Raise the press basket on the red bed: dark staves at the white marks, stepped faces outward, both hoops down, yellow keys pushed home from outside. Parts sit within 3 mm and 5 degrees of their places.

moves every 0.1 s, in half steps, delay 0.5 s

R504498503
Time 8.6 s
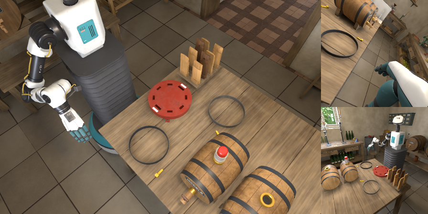C559 R396745372500600500563500422096t515488623i521606624m504606625r487607622l472604602e322739425

hold
Ri501500500r500489501l500498501
Ri502500500m501500500r500458494l502476507
Ri502500500m502500500r502437467l506446496
Rm502500500r503451448l507440468
Rl505463455
Rl501490466
Rl500500486
Rt500501500i500499500m500499500r500501495l500501494
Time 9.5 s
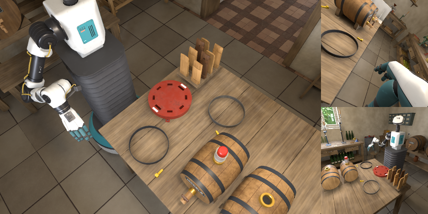C559 R396745372500600500563500422096t515488623i523605624m505606625r487575619l473588608e322739425

R504496500t500512501i500485501m500488500
R504494500
R504492500t500514501i501488500m500488500r500500499
Rt500512500i501489500m500488500
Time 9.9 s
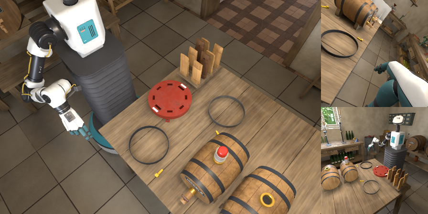C559 R396745372500600500563500422096t515488623i523606624m506606625r490540571l479538566e322739425

Rt500513500i500488500m500488500
Rt500512500i500488500m500488500
Rt500511500i500488500m500488500
Rt500510500i500488500m500488500
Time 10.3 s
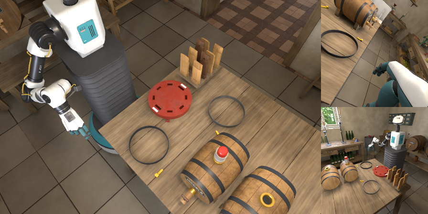C559 R396745372500600500563500422082t515497624i523593625m506597625r490540566l479539560e322739424

Rt500509500i500495500m500489500
Rt500508500i500496500m500495500
R504492503t500503500m500496500e496492500
R504478503e496480502
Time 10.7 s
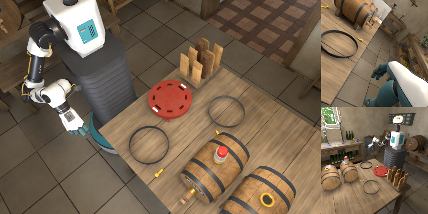C559 R396744372500600500563500422049t515514625i524577625m506580625r490540566l479539560e322739424

R504460503t501507498i499495499m500494498r500500498l500501498e499464503
R504446503t500502500i500499500m500499500r499500500l501500500e501454502
R504438503i500501500m500501500r500500501e500446496
R504444503r500500501l500500501e500450500
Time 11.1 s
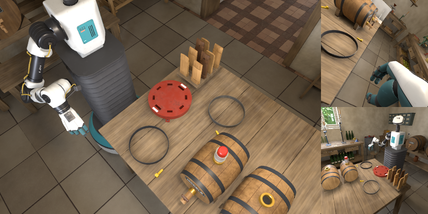C559 R396744372500600500563500422028t515525625i524568626m506569625r490540566l479539560e322739424

R503450501e501452502
R503454501e504456507
R503454501e503456505
R503454501e501456506
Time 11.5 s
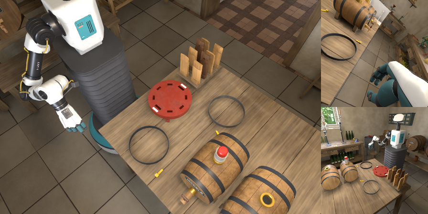C559 R396736372500600500563500422022t515528624i524565625m506565625r490540566l479539559e323734424

R505454502e500454504
R505454502e499452503
R503460501e499456507
R503472501e497464513
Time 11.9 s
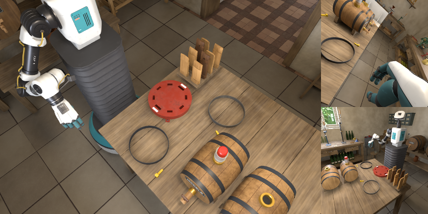C559 R396727372500600500563500422025t515527625i524567625m506567625r490540566l478539560e324725424

hold
hold
hold
hold
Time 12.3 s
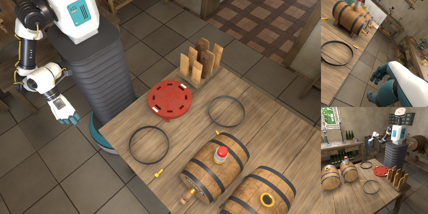C559 R396717372500600500563500422025t515527625i524567625m506567625r490540566l478539560e326717425

hold
hold
B500502501
B499506502
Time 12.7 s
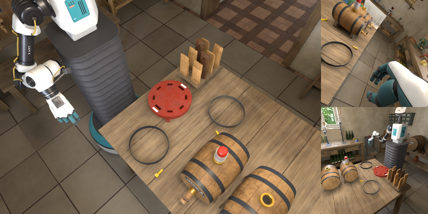C559 R396716372500600500563500422025t515527625i524567625m506567625r490540566l478539560e327713428

B497512504
B495518507
B494524509
B493530511
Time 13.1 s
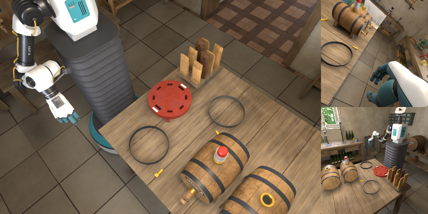C559 R396715372500600500563500422025t515527625i524567625m506567625r490540566l478539560e327713427

B492535513
B490540515
B489544516
B488548518
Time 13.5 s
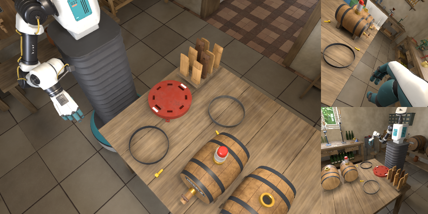C559 R401716376500600500564500423025t515527625i524567625m506567625r490540566l478539560e331714430

B488551519
B487555521
B486558522
B485560523
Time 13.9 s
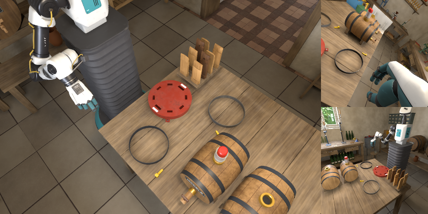C559 R413715387500600500567500426025t515527625i524567625m506567625r490540566l478539560e342714440

B484562523
B484563523
B484563523
B484563524
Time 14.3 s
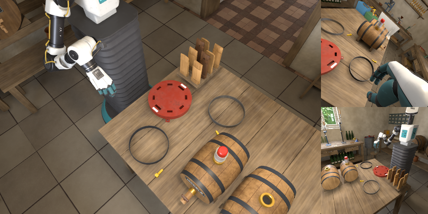C559 R434715409500600500571500430025t515527625i524567625m506567625r490540566l478539560e358714454

B485562524
B485561523
B485559522
B486557521
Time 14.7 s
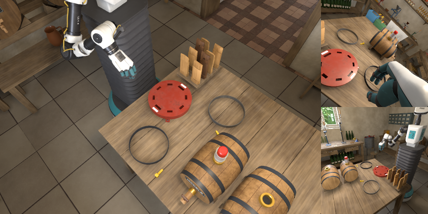C559 R455715434500600500576500435025t515527625i524567625m506567625r490540566l478539560e375713473

B487553520
B488550519
B488547518
B489543516
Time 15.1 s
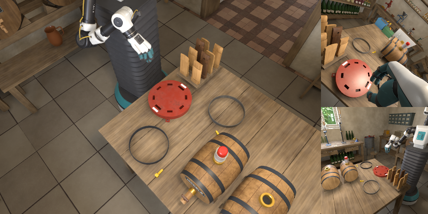C559 R475715459500600500580500440025t515527625i524567625m506567625r490540566l478539560e392713493

B491538514
B492534512
B493528510
B495522508
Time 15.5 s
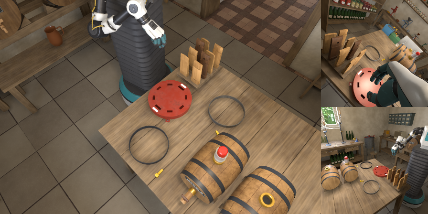C559 R490715483500600500583500445025t515527625i524567625m506567625r490540566l478539560e405713512

B497516506
B498511504
hold
hold
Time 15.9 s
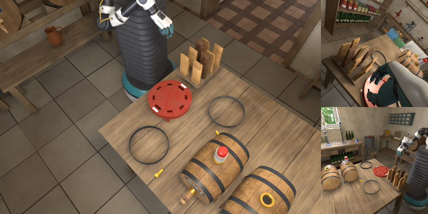C559 R500715500500600500586500448025t515527625i524567625m506567625r490540566l478539560e414713526

hold
hold
hold
hold
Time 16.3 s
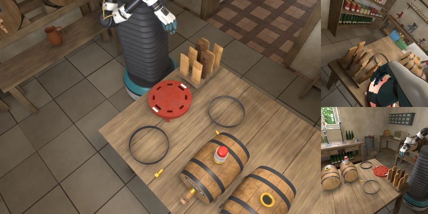C559 R504715506500600500586500450025t515527625i524567625m506567625r490540566l478539560e418713532

R511498499496494500500
R520500490491486500500
R530502483486478498500
R538504481483472497500
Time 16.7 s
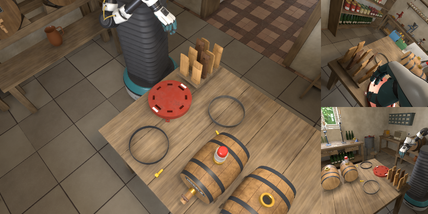C559 R503715505500600500586500450025t515527625i524567625m506567625r490540566l478539560e419713533

R543506479480468496500
R547504477479466497500
R547504477478466495500
R547504477478466495500
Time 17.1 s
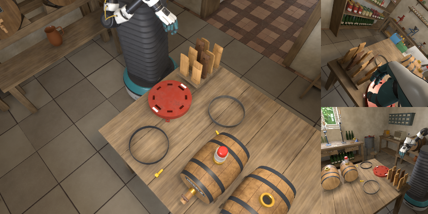C559 R505715504500600497589498455025t515527625i524567625m506567625r490540566l478539560e420714533

R547506477476466496500
R547504479477466498500
R548504480477466498500
R548506480476466496500
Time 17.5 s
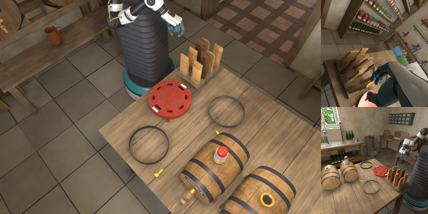C559 R514717499504599484597492476025t515527625i524567625m506567625r490540566l478539560e427716535

R546508479476468496500
R546508479478468495500
R546508479478468495500
R545510478475466495500
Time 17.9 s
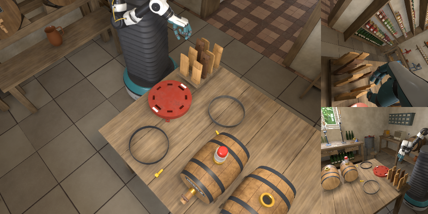C559 R523718494511595471599488500025t515527625i524567625m506567625r490540566l478539560e434717536

R543510479476466496500
R544508480476466496500
R546506479476468496500
R546506479476468496500
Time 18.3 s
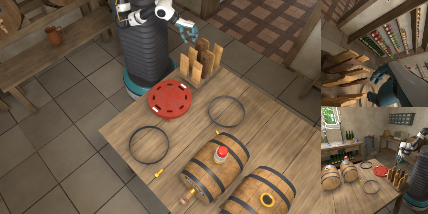C559 R532720489521589460596488524025t515527625i524567625m506567625r490540566l478539560e440718536

R547506481476468496500
R541512484478470495500
R532526488483478497500
R520540495488486499500
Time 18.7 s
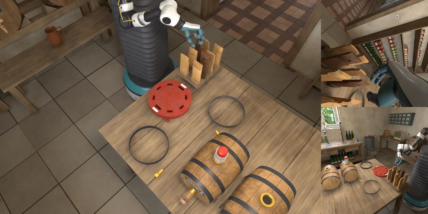C559 R541722484534581453588491547025t515527625i524567625m506567625r490540566l478539560e446716535

R509544500
R503536501497496499500
R499520503
hold
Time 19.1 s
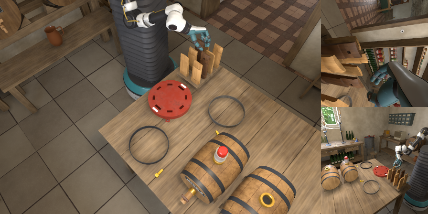C559 R551724480546573449576498565025t515527625i524567625m506567625r490540566l478539560e453714533

hold
hold
hold
hold
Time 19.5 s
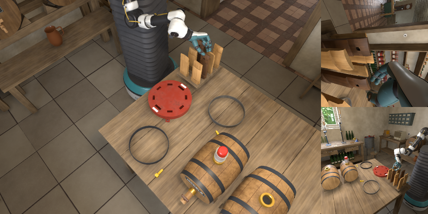C559 R553733479548571449573500569025t515527625i524567625m506567625r490540566l478539560e455715534

hold
R498492505
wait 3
R501514502t500505500i500497500m500497500
R501530502500502500500t500506500i500495500m500496500
R501534502t500506500i500495500m500495500
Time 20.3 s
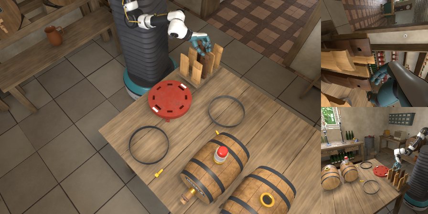C559 R553733479549571449573500569025t515527625i524567625m506567625r490540566l478539560e454715535

R501524502t500505500i500495500m500495500
R501512502t500505500i500495500m500495500
Rt500505500i500495500m500495500
Rt500502499i500499500m500499500
Rt501509497i499497499m500498499r500500499l501500499
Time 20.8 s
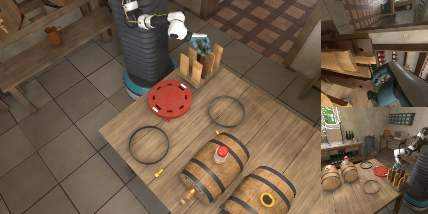C559 R553736479548571449573500568019t515531625i524564625m506564625r490540566l478539560e454715535

Rt502516494i499494497m500495497r500500497l501500497
R499496503t502518493i498492497m500492496
R499488503t502517494r500500497l501500497
R499480503i498491497r500500497
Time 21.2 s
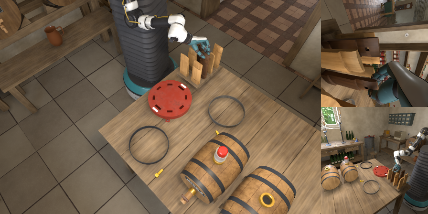C559 R553739479548571448573500568010t515534625i524559626m506559626r490540566l478539560e454716536

R499468503r500500497l500500498
R499460503r500500497l500500498
R499450503
R499442503r500501497l500501498
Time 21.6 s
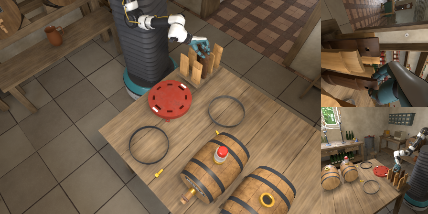C559 R553739479548571448573500568008t515536624i524559625m506559625r490540564l479539557e454716536

R497428499502500499500
R495414494503500496500
R488398490504500496500m499492496r500501498l500501498
R481388489507498496500
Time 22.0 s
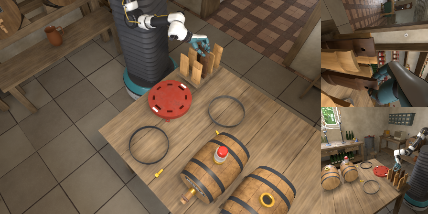C559 R553735479548571448573500568008t515536624i523559625m507559625r490540560l479539555e454715535

R472380489509496496500
R464384491508494498500r499502499l500501500
R452390488507492501500
R441404480506492504500
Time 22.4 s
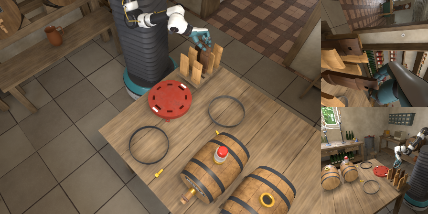C559 R552722478549571449573499568008t515536624i523559625m507559625r490541558l479540553e455713531

R432444458503490505500
R429484433498490505500
R433526419496492502500
R439544414496498500500
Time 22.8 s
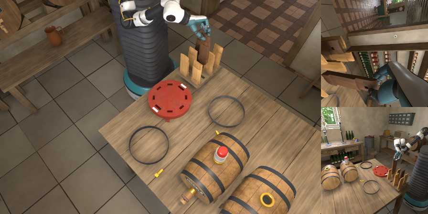C559 R548701476551572454572493569008t515536624i523559625m506559625r490542556l478541551e451704519

R443554417493500499500
R441554422491502500500
R436554425493504499500
R429550428496504500500
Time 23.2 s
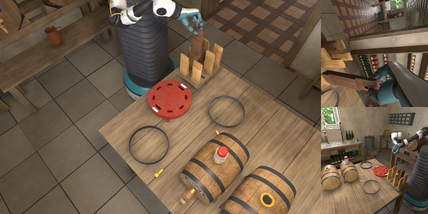C559 R535689468552575458567494574008t515536624i523559625m506559625r490543556l478542551e437691506

R422548434496504502500
R416550439496504502500
R413550447498506501500
R409546452500506500500
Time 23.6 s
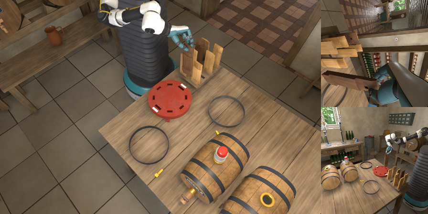C559 R524700451552573456567497575008t515536624i523559625m506559625r490543556l478542551e426684503

R407546457498506501500
R411546460497506499500
R432550471496506500500
R458550483
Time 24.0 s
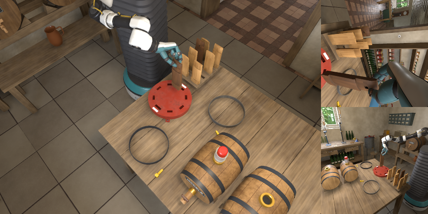C559 R509710437551572453569499573008t515536624i523559625m506559625r490543556l478542551e419679501

R482546496498502501500
R496536502t500516494i499491497
R500520504
hold
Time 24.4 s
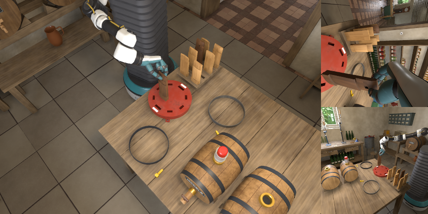C559 R491720427549571450571500570008t515536624i523559625m506559625r490543556l478542551e413674501

hold
hold
hold
hold
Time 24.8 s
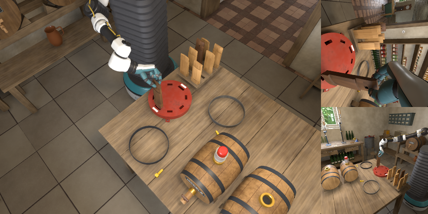C559 R485730424549570448573500569008t515536624i523559625m506559625r490543556l478542551e415677502

hold
R501494506
hold
R500494504
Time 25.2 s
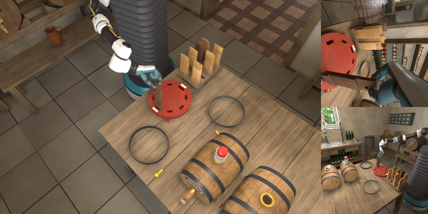C559 R485731424548571448573500569008t515536624i524559625m506559625r490543556l478542551e415678502

hold
hold
R500498504
R498502505
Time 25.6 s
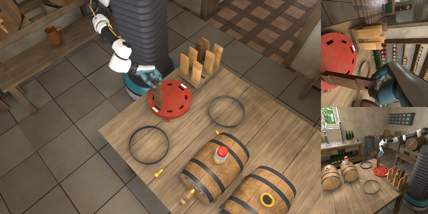C559 R485731424548571448573500569008t515536624i524559625m506559625r490543556l478542551e415678502

R497504504
R496504504
R498504505
R498506505
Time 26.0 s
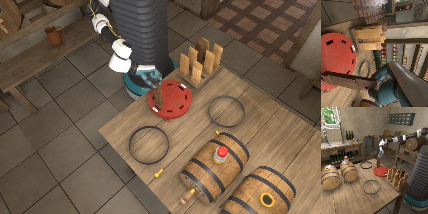C559 R485731424548571448573500569008t515536624i524559625m506559625r490543556l478542551e415678502

R500508504
R500510504
R500506504
hold
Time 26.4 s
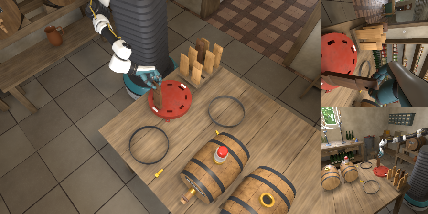C559 R485732424548571448573500569008t515536624i524559625m506559625r490543556l478542551e415678502

hold
hold
R501502502502498499500
R500506500503496501500
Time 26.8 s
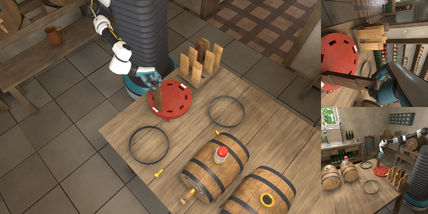C559 R484735424548571448573500569008t515536624i524559625m506559625r490543556l478542551e416680503

R502510499503496501500
R502506499
R501502502502498499500
Rt502516495m500492497
hold
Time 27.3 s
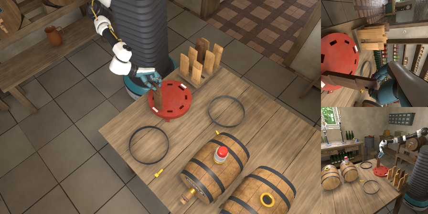C559 R484736424548571448573500569008t515536624i524559625m506559625r490543556l478542551e418680503

hold
Rt501508497i499495498m499496498
Rt500500499i499500500m499500500
Rt500498500i500502500m500502500
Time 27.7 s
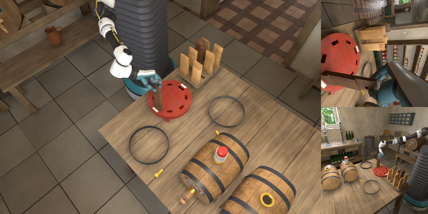C559 R485738423550572451571499570008t515536624i524559625m506559625r490543556l478542551e423681502

Rt500497500i500504500m500504500
Rt500493500i500508500m500508500r500499502l500499501
Rt500493500i500506500m500506500r501497503l501498505
Rm500503500r500499505l500499503
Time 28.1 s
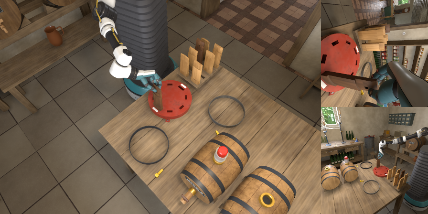C559 R485738423550572451571499571009t515535624i524559625m506559625r490543556l478542551e424681502

Rr500499503l501498503
Rl501498503
Rr500501504
R500490504r500501504
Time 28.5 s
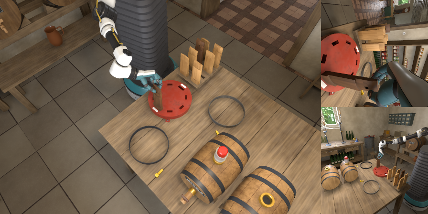C559 R485738423550572451571499571021t515530624i523565625m506565625r490542557l478541552e424681502

R500478504l500500502
R500466504r500500502
R498456505r500499501
R504450509l500501501
R517446516499500503500r500499501
